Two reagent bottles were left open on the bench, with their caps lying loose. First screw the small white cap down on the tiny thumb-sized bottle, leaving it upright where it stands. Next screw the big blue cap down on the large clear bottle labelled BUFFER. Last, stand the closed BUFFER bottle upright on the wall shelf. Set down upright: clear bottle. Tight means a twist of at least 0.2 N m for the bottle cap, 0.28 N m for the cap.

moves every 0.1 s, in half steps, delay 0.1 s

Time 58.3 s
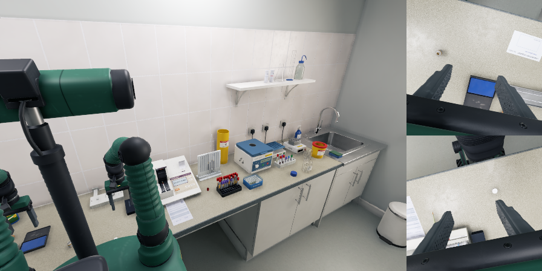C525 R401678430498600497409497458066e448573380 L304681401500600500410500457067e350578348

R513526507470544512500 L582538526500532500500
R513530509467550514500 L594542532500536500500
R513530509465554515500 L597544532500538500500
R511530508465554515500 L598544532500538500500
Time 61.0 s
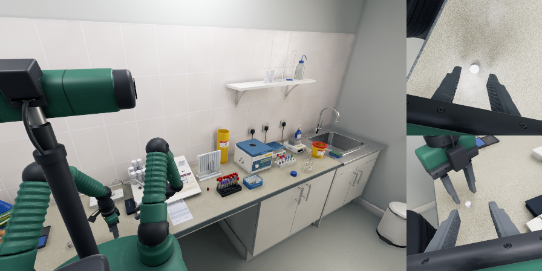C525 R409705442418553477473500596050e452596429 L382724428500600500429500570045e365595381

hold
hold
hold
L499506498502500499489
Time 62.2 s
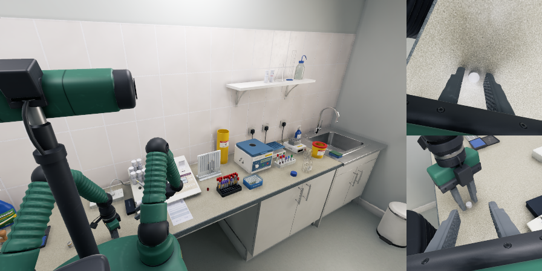C525 R409704442418553477473500596050e452596428 L381734427500600500428500570034e366600387

hold
L500498496500500500466
hold
hold
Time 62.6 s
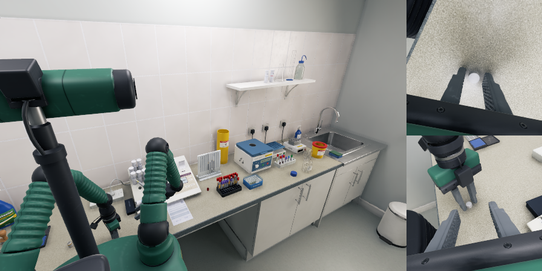C525 R409704442418553477473500596050e452596428 L381735427500600500428500570023e366601387

hold
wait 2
L499490498
L499480498500496500500
L496468497500486500500
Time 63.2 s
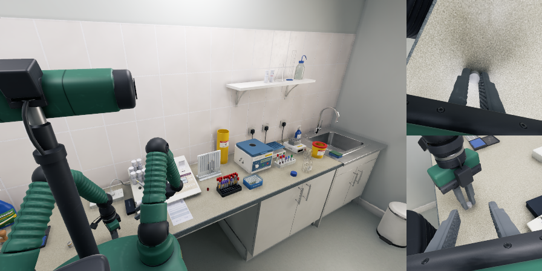C525 R409704442418553477473500596050e452596428 L381734427500600500428500570018e366601387

L489458496500474500500
R496498497 L477456494500454500500
R491498496500500500492 L467460492500438500500
R478502491499500503500 L454468492500424500500
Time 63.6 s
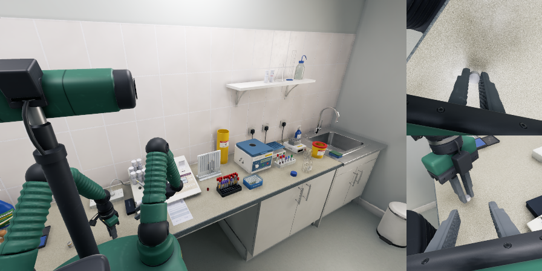C525 R409704442418553477473500596050e452596428 L379727427500600500417500555018e366596382

R460508486 L445474489500418500500
R437514482498500505500 L440476487500414500500
R420518475499498507500 L438476488500414500500
R411522473498500510500 L439476490500414500500
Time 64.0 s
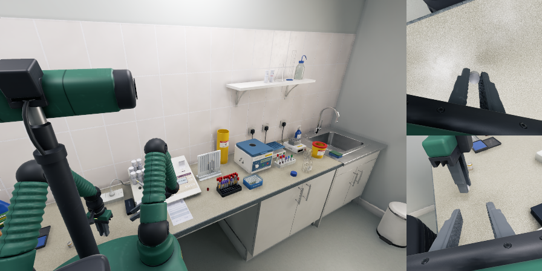C525 R401706440417551477473501596042e449598430 L369722425500600501400500501018e365591377

R408522472498500510500e460534522 L441478489500414500500
R409522474498500510500 L441480489500414500500
R408522472500500509500 L440484487498414501500
R408522472499502507500 L438490488498414501500
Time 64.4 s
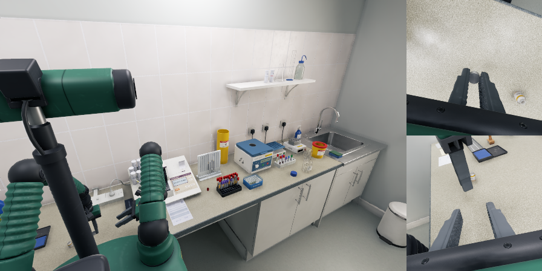C525 R382712435414545475472500596042e442605434 L356717424500600500419500442018e364588374

R408522472497502508500 L439494490500414500500
R406524473498502510500 L437498489500414500500
R407524475498500510500 L436500487501416502500
R412524475500500509500e453548508 L438500488501416502500
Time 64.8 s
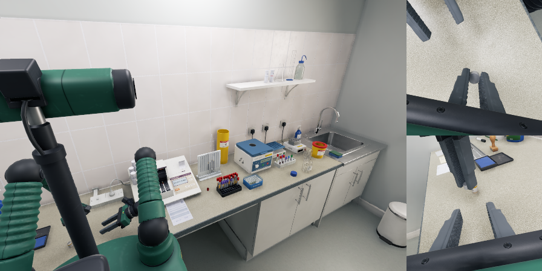C525 R363717429411539474473501596042e434613438 L344716422500600500469500405018e362589374

R419524476499502507500e453548503 L440500487501416502500
R427526478499502507500e457548503 L443500488500422500500
R437528480 L451498491500430500500
R447530484 L463498494500448500500
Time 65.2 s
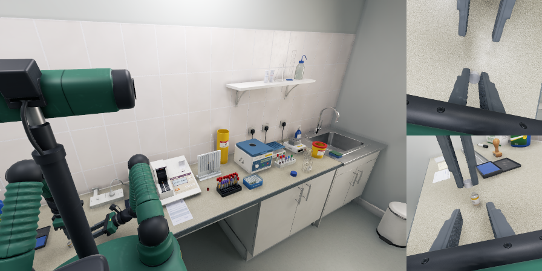C525 R346723424409533474472500596042e424624439 L331717420500600500527500404018e361590376

R458528487501500502500 L478498495501468502500
R471520490 L489496496501486502500
R483512493
R494504496 L504498498500500500500
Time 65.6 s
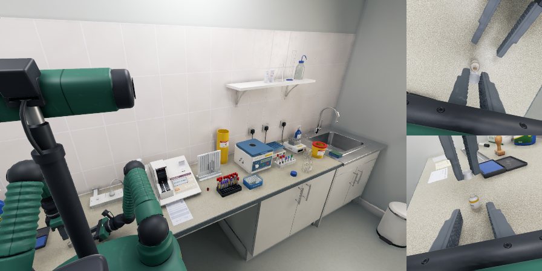C525 R336729422409532473472500596042e419632439 L325717419500600500552500415018e360591377

L504498498
hold
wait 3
R502498499 L503498501
hold
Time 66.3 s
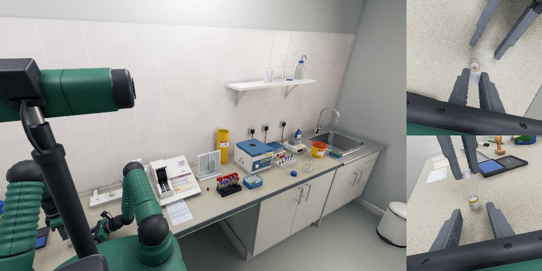C525 R335730422409532474472500596042e418632439 L325717419500600500552500415018e360591377

hold
R502496499
L501496497
hold
R498500496500500500494 L501498497
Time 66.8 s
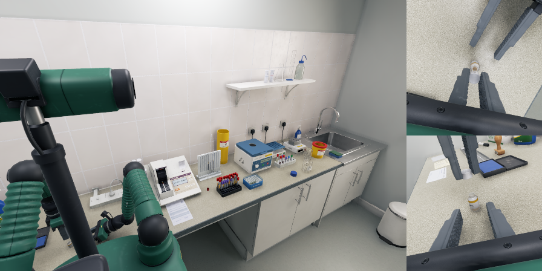C525 R335730422409532474472500596042e418632439 L326717419500600500552500415018e360592377

R488502495 L502502499
R478506491500502500500 L504508498
R467510487 L501514497
R464510486 L501518497
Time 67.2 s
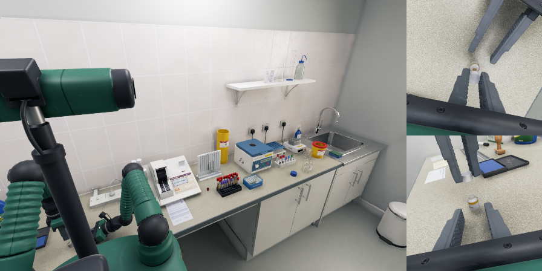C525 R332731421409532474473500596036e417634439 L326719419500600500552500415018e360592378

R470504488 L501518497
R478502491 L502516499
R486498494 L503512496
R491496496
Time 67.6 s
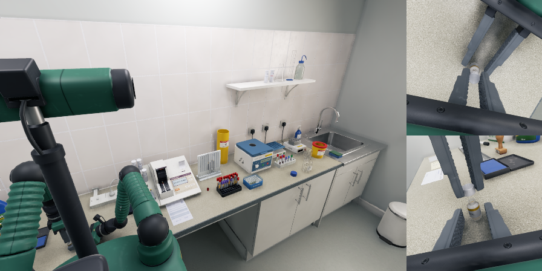C525 R326733419409532475473500596036e414637438 L326723419500600500552500415018e359594380

hold
L502498499
R502498499500500500464
hold
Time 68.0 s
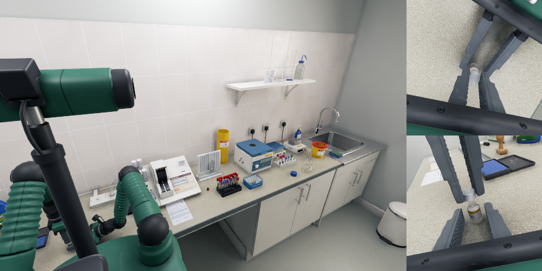C525 R325733418409532475473500596034e413637437 L326724419500600500552500415018e358595381

hold
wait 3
L502500499
L502504499
L502508499
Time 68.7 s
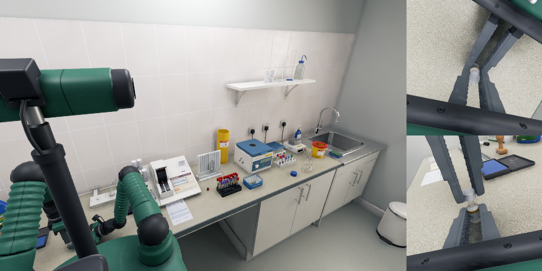C525 R325733419409532475473500596018e413637437 L326724419500600500552500415018e358595381

L502508499
L501508497
L501506497500502500500
L502504499500520500500
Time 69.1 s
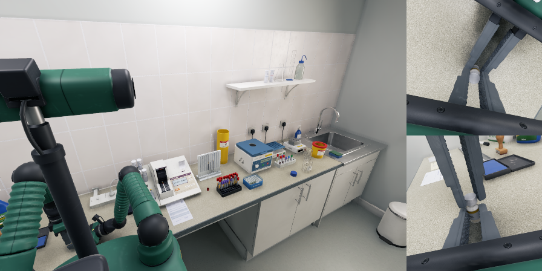C525 R325733419409532474473500596018e413637437 L326726419500600500552500415018e358596382

L500500500500544500500
L500500500500576500500
L500500500500598500500
L500500500500610500500
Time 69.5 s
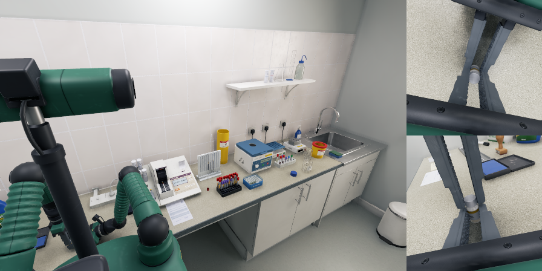C525 R325733419409532475473500596018e413637437 L326726419500600500525500403018e355596381

L500500500502612499500
L500500500502612499500
L500500500500612500500
L500500500500612500500
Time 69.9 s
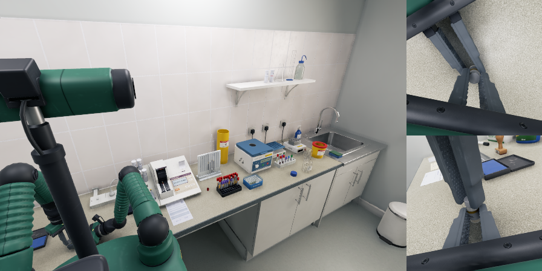C525 R325733419409532475473500596018e413637437 L326726419500600500449500414018e349595378

L501500502500612500500
L501498502502612499500
L501498502502612499500
L501498502502612499500
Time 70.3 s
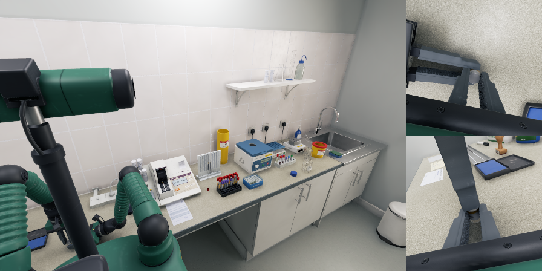C525 R325733419409532475473500596018e413637437 L326727419500600500403500476018e342595376

L503498501500614500500
L503498501500614500500
L503498501502612499500
L503498501502612499500
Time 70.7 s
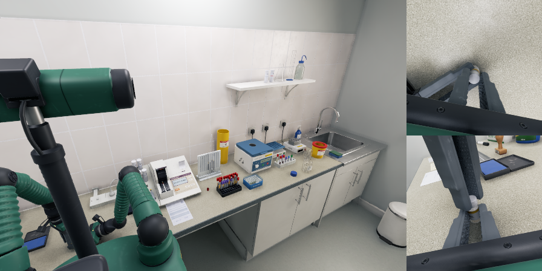C525 R325733419409532475473500596018e413637437 L326727419500600499415500553018e336596373

L503498501502612499500
L503496501500612500500
L503496501502612499500
L503496501502612499500
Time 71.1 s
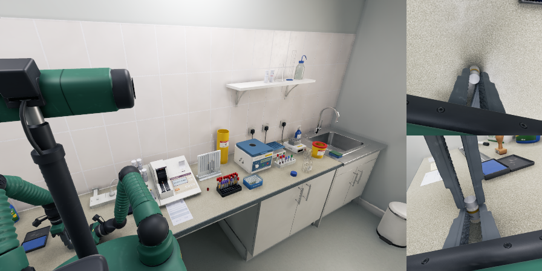C525 R325733419409532475473500596018e413637437 L326727419500600499478501598018e329598370

L504496498502610499500
L504496498500610500500
L504496498500612500500
L503496501502612499500
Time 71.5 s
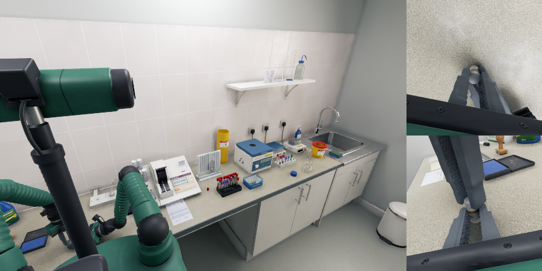C525 R325732418409532474473500596018e413637437 L326727419500600500555501584018e323600366

L502496499502608499500
L504496498500590500500
L504496498500566500500
L503496501500536500500
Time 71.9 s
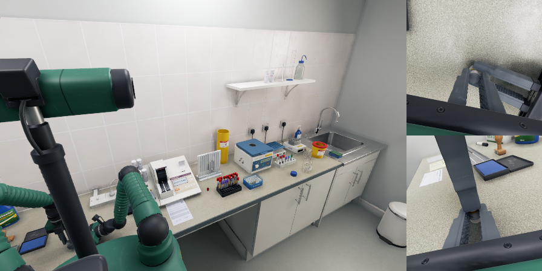C525 R325733419408532476474500597018e413637437 L326727419500600500597500526018e317604363

hold
hold
hold
R503498496500498500522 L504496498500502500518
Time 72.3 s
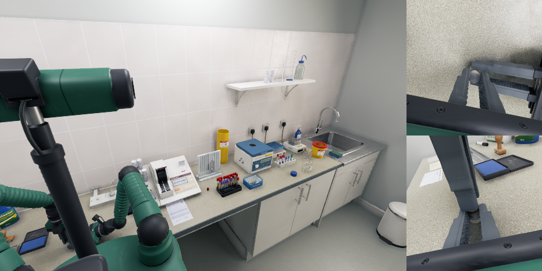C525 R325733419408532475474500597018e413637437 L326727419500600500599500511018e316605363

hold
hold
hold
R504494500 L502492499
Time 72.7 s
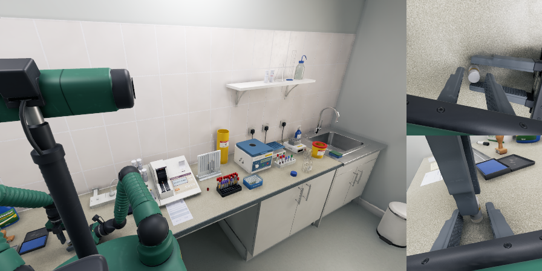C525 R325733418409532475473500596040e413637437 L326727419500600500599500510036e316605363

R510492502 L502486499500498500500
R521490505 L502478499502490499500
R533486508 L501470497502474499500
R544480512 L502464499500452500500
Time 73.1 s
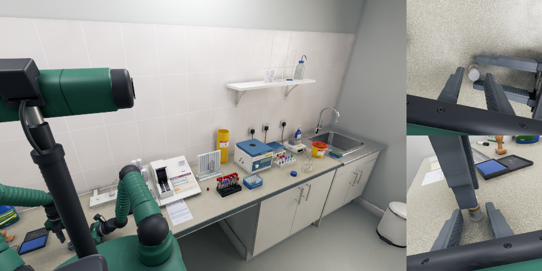C525 R328732419409532475473500596040e414636438 L326724419500600500599500515036e316603362

R548470516500502500500e521466503 L504466498500430500500
R552458523501504497540e526450498 L504468498500414500540
R553442525501506497540 L500470496498406501540
R553432530501508497540 L499470494498404501540
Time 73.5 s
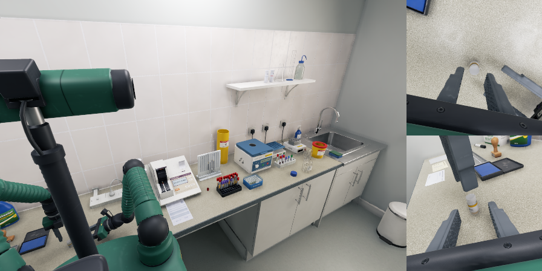C525 R336727423409533476475500597049e419628438 L326718419500600501583499556036e321597360

R552424532500510496527 L496468491500404500539
R551418535500510496500 L495466489500404500500
R551416535500510496500 L494466487500402500500
R551416535500510496500 L493468486500402500500
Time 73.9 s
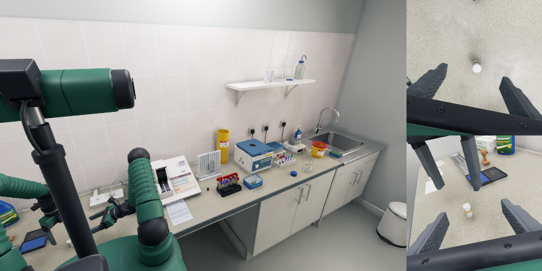C525 R348710431408536484483500599090e429611435 L325711417500600500519500598090e328591359

R552418537501508497500 L494468487500402500500
R548422534501508497500 L494466487498404501500
R545428531501508497500 L494466487498404501500
R535442525501506497500 L494466487500404500500
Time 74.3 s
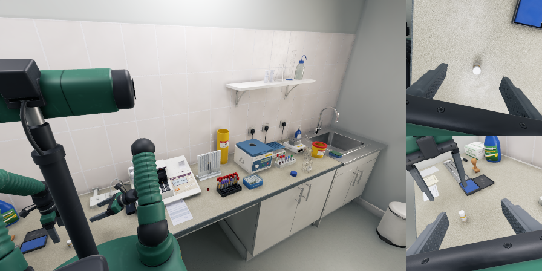C525 R359693438409539490490500599090e439595425 L323705415500600500451500587090e336586357

R523460515501504497500 L493466486500402500500
R513476507 L491466487500402500500
R505488502500502500500 L492468488500404500500
L494468487500404500500
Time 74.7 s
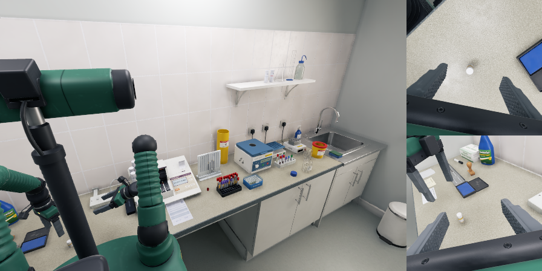C525 R363686441409541493492500600090e443588417 L321698412499600500406499535090e342582354

L494466487500402500500
L494466487499402498500
L493468486499404498500
L491468487500404500500
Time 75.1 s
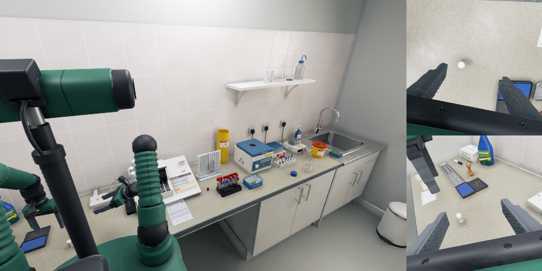C525 R363686441409541494493500600090e443588417 L320692410500600500406500466090e347580352

L494468487500402500500
L494468487500406500500
R502498499 L494470487500414500500
L495474489498430501500
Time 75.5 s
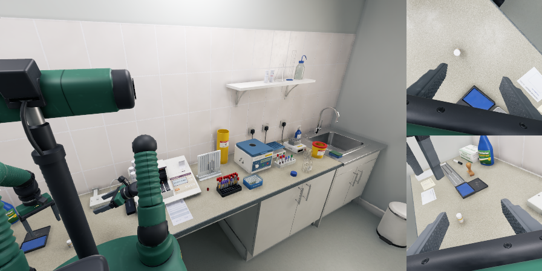C525 R363686441409541494493500600090e443588417 L318686408500600500449500414090e351578349

L496482493500452500500
L500490496500474500500
L501494497500490500500
hold
